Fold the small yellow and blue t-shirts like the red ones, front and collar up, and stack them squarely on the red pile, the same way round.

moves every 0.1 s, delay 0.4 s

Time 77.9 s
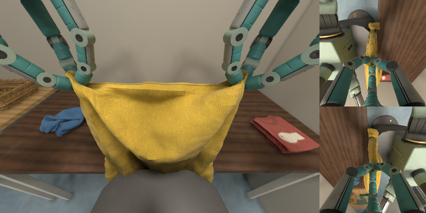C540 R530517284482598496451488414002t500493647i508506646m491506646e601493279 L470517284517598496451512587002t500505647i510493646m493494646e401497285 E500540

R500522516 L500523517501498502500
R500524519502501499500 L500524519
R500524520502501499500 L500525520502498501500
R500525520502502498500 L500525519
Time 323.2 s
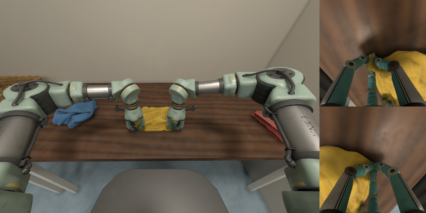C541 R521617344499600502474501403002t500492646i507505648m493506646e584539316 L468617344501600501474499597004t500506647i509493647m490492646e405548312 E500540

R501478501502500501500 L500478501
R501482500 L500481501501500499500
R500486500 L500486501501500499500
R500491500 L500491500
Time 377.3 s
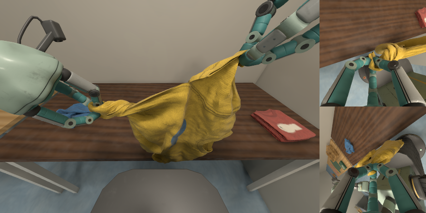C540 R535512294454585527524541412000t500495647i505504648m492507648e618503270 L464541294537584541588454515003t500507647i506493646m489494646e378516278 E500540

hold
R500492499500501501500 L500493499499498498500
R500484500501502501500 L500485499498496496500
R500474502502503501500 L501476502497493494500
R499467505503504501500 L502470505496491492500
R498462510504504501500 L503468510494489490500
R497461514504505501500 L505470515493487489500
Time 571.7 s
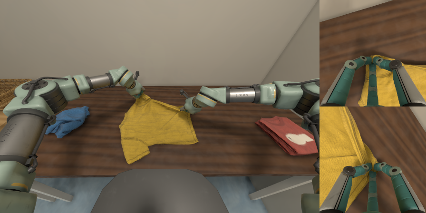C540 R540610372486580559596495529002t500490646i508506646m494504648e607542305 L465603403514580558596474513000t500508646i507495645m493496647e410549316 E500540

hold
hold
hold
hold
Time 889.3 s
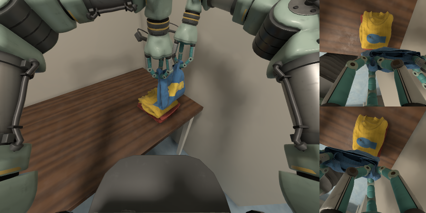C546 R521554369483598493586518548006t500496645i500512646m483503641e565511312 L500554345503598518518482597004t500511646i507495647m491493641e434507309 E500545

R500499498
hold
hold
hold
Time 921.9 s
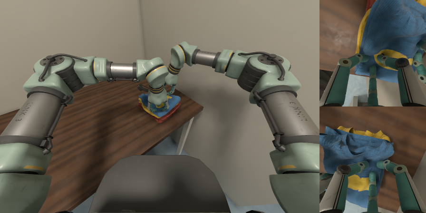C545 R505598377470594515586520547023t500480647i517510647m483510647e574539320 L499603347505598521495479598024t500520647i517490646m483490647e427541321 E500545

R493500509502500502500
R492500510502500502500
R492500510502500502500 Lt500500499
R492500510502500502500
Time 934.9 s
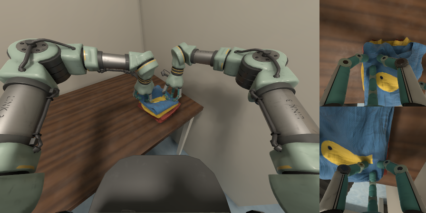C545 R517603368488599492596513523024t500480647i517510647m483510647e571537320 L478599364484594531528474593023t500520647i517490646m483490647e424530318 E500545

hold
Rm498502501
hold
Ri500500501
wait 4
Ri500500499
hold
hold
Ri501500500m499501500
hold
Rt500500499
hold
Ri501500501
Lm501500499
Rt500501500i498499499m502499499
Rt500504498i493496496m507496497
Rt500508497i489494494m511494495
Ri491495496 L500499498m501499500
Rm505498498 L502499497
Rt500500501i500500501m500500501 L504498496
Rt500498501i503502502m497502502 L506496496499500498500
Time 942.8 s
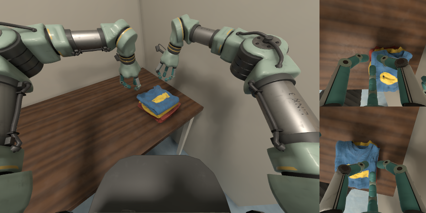C546 R506579385474595515592520534024t500480647i517510647m483510646e563529319 L465581367493597523526480594024t500520647i517490646m482490646e413523311 E500545

R494478480498504498500t500474500i524514500m476514500 L472481469499506498500t500526500i524486500m476486500
R493480476498505498500t500474500i524514500m476514500 L469482466499506498500t500526500i524486500m476486500
R492484474497505498500t500474500i524514500m476514500 L468485464499507498500t500526500i524486500m476486500
R492487473497506498500t500478499i520511499m480511499 L468487463499507498500t500522499i519489499m481489499
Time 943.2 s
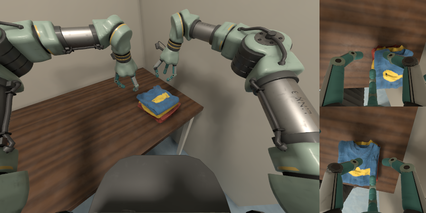C546 R505574382476596513593519530069t500456647i536521647m464521647e562525318 L461577362495597523530479593070t500544647i537479647m463479647e406520307 E500545

R490490471497508498500t500488500m488507499 L468489461499509499500t500512499
R488491468498510498500t500495500 L469490460499510500500
R486493466498511498500 L470491459500511500500
R484493464498510499500 L471492458500511500500
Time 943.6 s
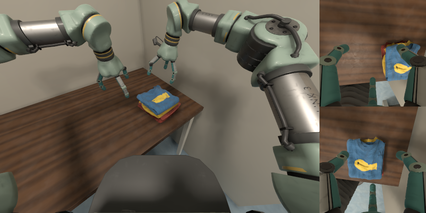C545 R503568376479597512595518525131t500426647i563537648m437536647e563520317 L451572352499597523536479591131t500574648i564463647m436463647e396519300 E500545

R483494463497510499500 L471493458499510500500
R482494462498509499500 L471494458499509500500
R482495461498509499500 L472495458499509501500
R481496460498508499500 L472495457500508501500
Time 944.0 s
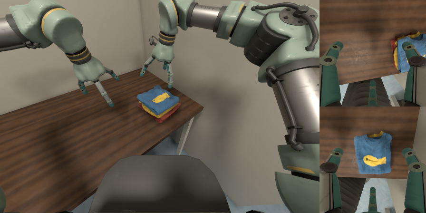C545 R498566364483598512598516512142t500418647i571541646m429541646e564515314 L439569337503597523548478585142t500582647i571459646m429459646e379520285 E500545

R481496460498508499500 L473495457500508500500
R481497460498508499500 L473495458500508500500
R483498464498507499500 L476496461499507500500
R485498468498506499500 L479497466499506500500
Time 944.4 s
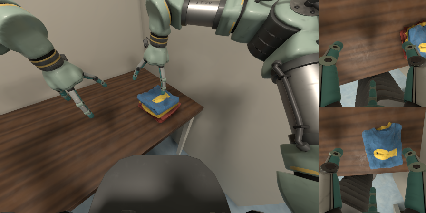C545 R491564351486598511599514501142t500418647i571541646m429541646e563511313 L429568323505597522557479580142t500582647i571459646m429459646e369524271 E500545

R490499476 L485498474499504500500
R494499483499503500500 L490498482499503501500
R497499490 L495498490
L498498495500501501500
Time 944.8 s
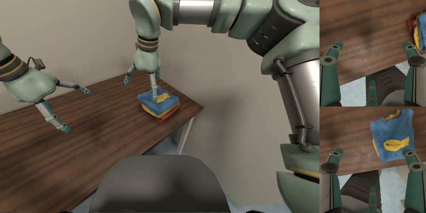C545 R485564339488599511599513492142t500418647i571541646m429541646e560509312 L420567309507597522563479574142t500582647i571459646m429459646e362531258 E500545

hold
hold
hold
hold
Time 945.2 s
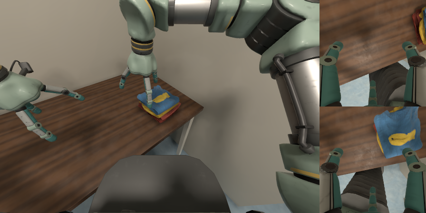C545 R483564334488599510599513489142t500418647i571541646m429541646e558508311 L417566305507598521566480573142t500582647i571459646m429459646e360533254 E500545

hold
hold
L502498500
hold
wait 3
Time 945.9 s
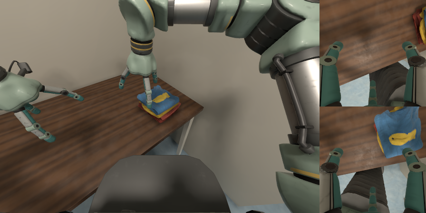C545 R483564334488599510599513489142t500418647i571541646m429541646e558508311 L417566305507598521566480573142t500582647i571459646m429459646e360533254 E500545

R501499499
hold
hold
hold
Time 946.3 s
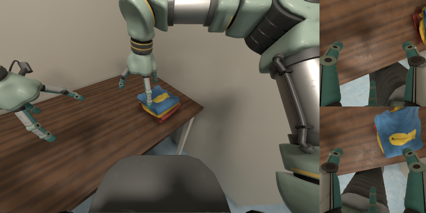C545 R483564334488599510599513489142t500418647i571541646m429541646e558508311 L417566305507598521566480573142t500582647i571459646m429459646e360533254 E500545

hold
hold
hold
hold
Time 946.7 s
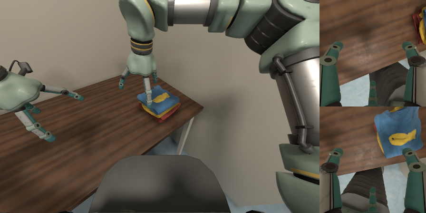C545 R483564334488599510599513489142t500418647i571541646m429541646e558508311 L417566305507598521566480573142t500582647i571459646m429459646e360533254 E500545

done
